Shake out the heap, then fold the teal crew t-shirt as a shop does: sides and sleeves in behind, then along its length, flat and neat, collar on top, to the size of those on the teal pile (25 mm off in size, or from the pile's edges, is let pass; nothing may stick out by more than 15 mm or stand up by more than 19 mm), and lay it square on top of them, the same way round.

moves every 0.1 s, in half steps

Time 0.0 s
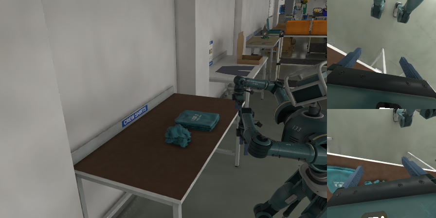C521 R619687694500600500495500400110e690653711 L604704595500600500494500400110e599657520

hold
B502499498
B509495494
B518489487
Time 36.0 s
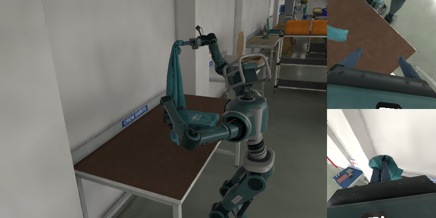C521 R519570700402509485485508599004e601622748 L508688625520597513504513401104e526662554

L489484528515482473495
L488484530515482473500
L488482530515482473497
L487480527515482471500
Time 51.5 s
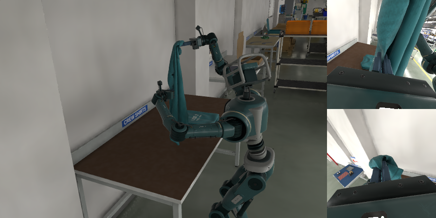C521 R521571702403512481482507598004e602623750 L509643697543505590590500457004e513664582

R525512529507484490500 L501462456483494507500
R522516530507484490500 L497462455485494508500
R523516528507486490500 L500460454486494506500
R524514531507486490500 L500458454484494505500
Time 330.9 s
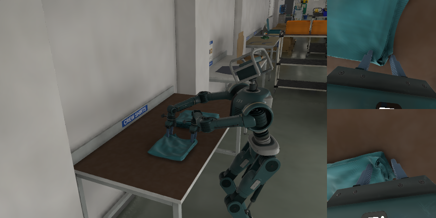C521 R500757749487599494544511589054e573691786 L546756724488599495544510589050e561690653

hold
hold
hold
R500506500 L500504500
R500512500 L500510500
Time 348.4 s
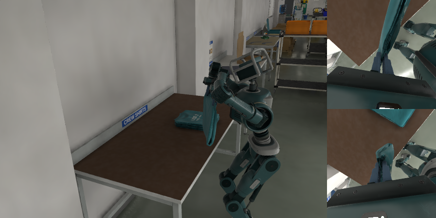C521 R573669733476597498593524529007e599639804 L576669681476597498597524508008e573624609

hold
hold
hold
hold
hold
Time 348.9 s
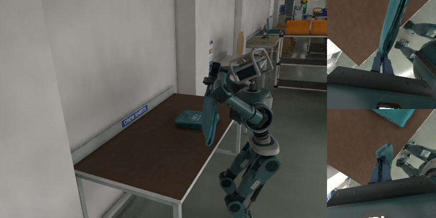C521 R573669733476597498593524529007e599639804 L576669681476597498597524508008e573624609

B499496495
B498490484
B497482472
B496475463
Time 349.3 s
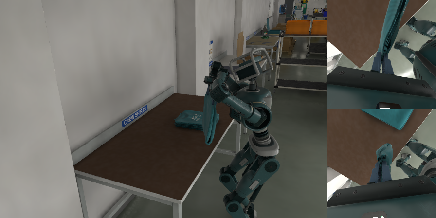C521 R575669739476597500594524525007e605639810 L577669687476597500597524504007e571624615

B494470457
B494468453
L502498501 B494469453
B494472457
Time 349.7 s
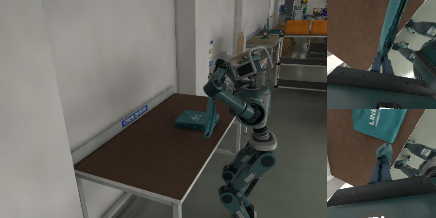C521 R587669762476597502596524512007e625639827 L581668710476597502597524491007e565624639

B495477465
B497483476
B499491487
B501496494
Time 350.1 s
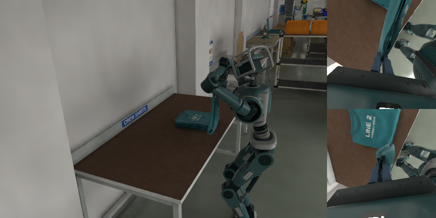C521 R595669774476597504597524504007e638639836 L585668723476597504596524483007e564624654

B503494491
B505486482
B507477472
B509471465
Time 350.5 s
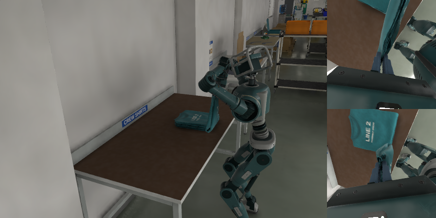C521 R597669782476597506597524499007e644639842 L585668731476597506595524479007e561624663

B510468460
B510466458
B510467459
B510470463
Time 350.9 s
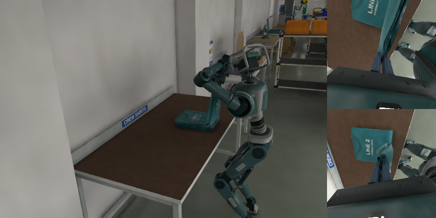C521 R607669803477597508596524488007e660639857 L589668754477597508591524467007e556624690

B509474468
B506480475
B504488483
R501498498 B502495493
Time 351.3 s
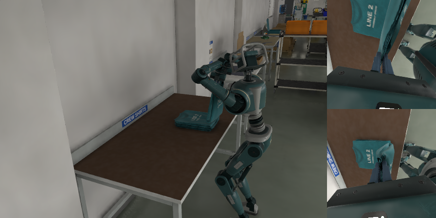C521 R614669816478597510595524480007e671639865 L592668769478597510588524460007e554624707

hold
hold
hold
hold
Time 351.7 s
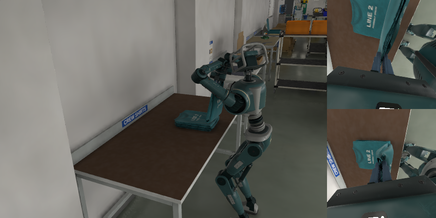C521 R614669816478597510595524480007e671639865 L592668768478597510588524460007e554624707

hold
hold
hold
hold
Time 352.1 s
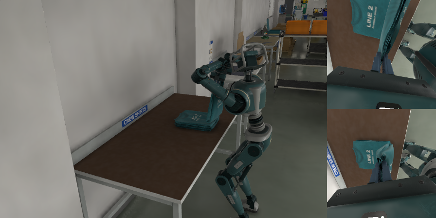C521 R614669816478597510595524480007e671639866 L592668769478597510588524460007e554624707

hold
hold
hold
hold
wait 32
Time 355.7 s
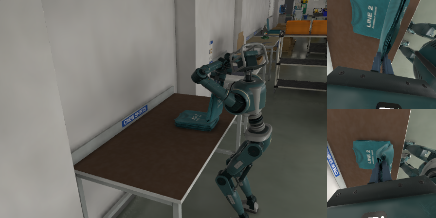C521 R614669816478597510595524480007e671639866 L592668769478597510588524460007e554624707

R499502502 L504502499500498500500
R499504502 L509504499500496500500
R499506504500498500500 L511506499500494500500
R499506504 L509506499502494501500
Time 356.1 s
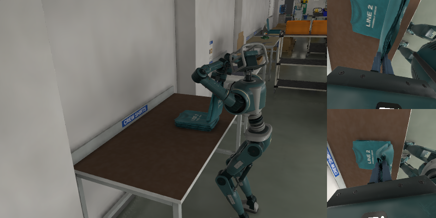C521 R614670816478597510595524481007e672640866 L594669768478597510590524463007e555623708

R499506504 L509506499503496499500
R499506502500498500500 L509504499501496498500
R499506504 L511504499500494500500
R501506504 L511506499500494500500
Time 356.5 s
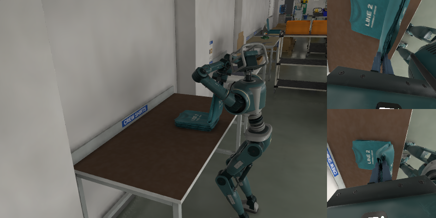C521 R613671817478597510595524482007e672641866 L596671768477597510591524467007e556623709

R501508503 L506508500
R500510500 L501510498
R498512499 L498512499
R500512500 L500512500
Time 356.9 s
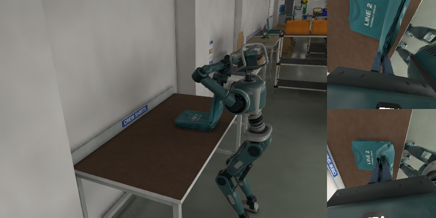C521 R613674817478597510596523482007e672642867 L596673768478597509592524468007e555623709

R499512502 L500512500
R499512502 L500512500
R500512500 L497514501
R500512500 L500512500
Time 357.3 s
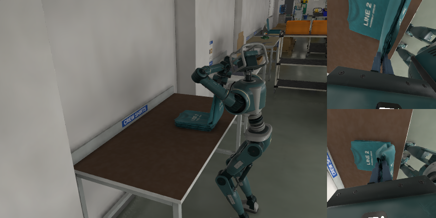C521 R613676817478597510595524482007e673643867 L596675768478597510592524468007e555624710

R500508500 L500506500
L500502500
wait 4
L500498500
hold
hold
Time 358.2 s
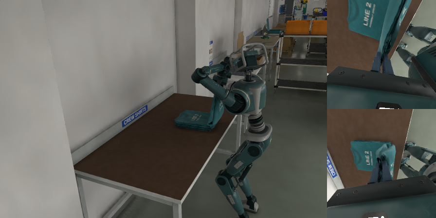C521 R613677817478597510595524482007e673644867 L596676768478597510592524468007e555624710

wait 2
R491502503 L491502503
R482504509 L481504507
R478504510 L476504509
R478504510499502497500 L476504509499502497500
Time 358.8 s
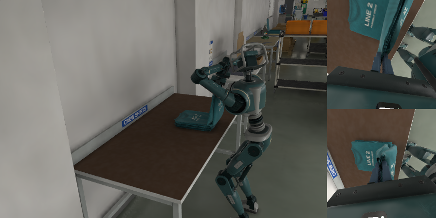C521 R610678819478597510595524482007e671644868 L593677770478597510592524468007e553626709

R479504508 L479504508
R478504510 L476504509
R478504510 L478504510
R481504509500502500500 L478506510
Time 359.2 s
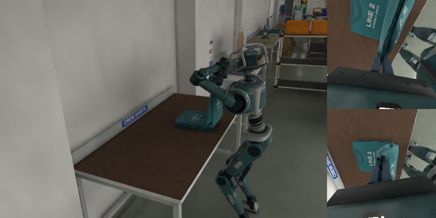C521 R606679821479597509596522481007e668644868 L588678772479597509592523467007e551629709

R478506510499502497500 L476506511499500497500
R476508511499504497500 L474508511
R474510511499504497500 L471510512499502497500
R474508511499504497500 L471508512499502497500
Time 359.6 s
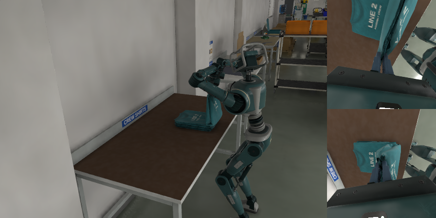C521 R600681823481598509596520479007e665645868 L582679774481598509592521467007e549632708

R475508513497504497500 L473508512499502497500
R475508513497504497500 L473510512499502497500
R476508511499504497500 L473510512499502497500
R474508511499504497500 L471510512497502497500
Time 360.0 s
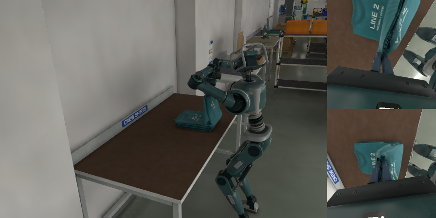C521 R595682826484598507595518476007e661646867 L577681777483598508592518465007e547635708

R474512511499504497500e486498498 L472512510497500497500
R473518512499504497500 L471518512499500497500
R471518512499504497500 L471520512499502496500
R474520511497504497500 L471518512
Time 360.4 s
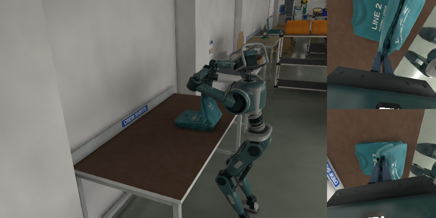C521 R589686828486599507595515473007e657646867 L570685779486599506592515464007e546639708

R474518511 L471520512499500497500
R474518511499504497500 L473520512499500497500
R473518512499504497500 L473520512499502497500
R471520512497504497500 L471518512499502497500e497508501
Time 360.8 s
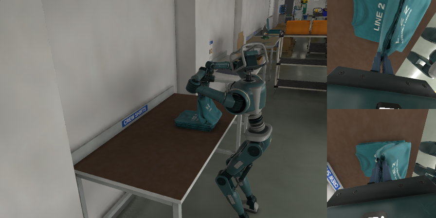C521 R583690830488599505595513470007e653648866 L564689782488599505592513464007e544642709

R473520512497504497500 L471520512497502497500
R476518511499504497500 L474518511
R484510505 L484512505499500497500
L496504501501500498500
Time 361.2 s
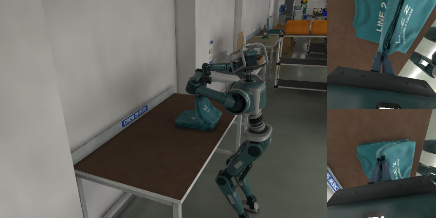C521 R579694833491599504594510468007e649650866 L559693784490599504592511463007e544644710

L500498500
R502500501
hold
hold
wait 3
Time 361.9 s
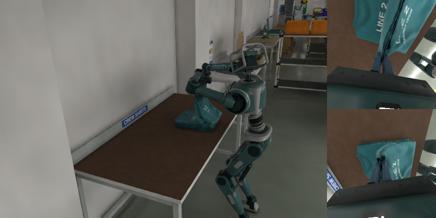C521 R579694833490599504594511468007e650650866 L559693784490599504592510463007e544644710

R491508503499502497500 L491510503
R481518509 L481520509499500497500
R476524509499502497500 L476524511
R476524509499502497500 L476522511499502497500
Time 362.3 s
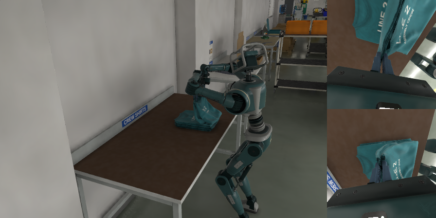C521 R575697834492600504594509467007e647651865 L556696786492600504592509463007e543647711

R478522510499502497500 L476522509499502497500
R478522510499502497500 L476524509499502496500
R476522509499504497500 L476524509
R476522509499504497500 L476522509499500497500
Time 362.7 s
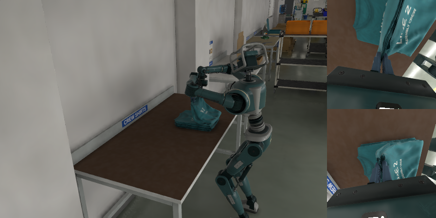C521 R570702836494600503593507465007e643653864 L551701788494600503592507462007e542650712

R478522510499502497500 L476522509497500497500
R477522512499502497500 L477522512
R478522510499502497500 L477522512499502497500
R478522510499502497500 L476522509
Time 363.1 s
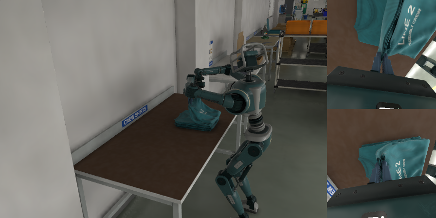C521 R566707838496600502593504464007e639655863 L546706790496600501592504461007e542653714

R478524510499502497500 L476526509499500497500
R479526508499504497500 L479528508499502496500
R481528509499504497500 L481528509499502496500
R481528507499502497500 L479526508499500497500
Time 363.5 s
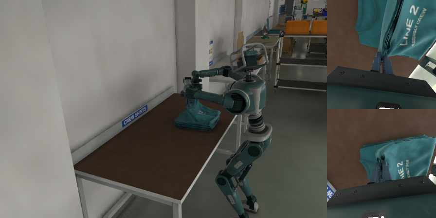C521 R561712840498600501592502462007e634658861 L541711792499600501592501460007e542657716

R481528509499502496500 L479528508499500497500
R481528509499502496500 L479528508499502497500
R479526508499502497500 L481528509499502496500
R481526509499502497500 L480526510
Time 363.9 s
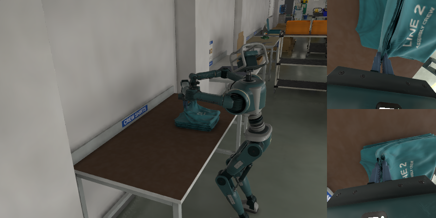C521 R557719842501600500592499460007e630661859 L536717794501600500592499460007e542661719

R481526509499502497500 L478528510497500497500
R481528507499502497500 L479528508497500497500
R484526505499502497500 L484526505499502497500
R486522504499500497500 L486522504
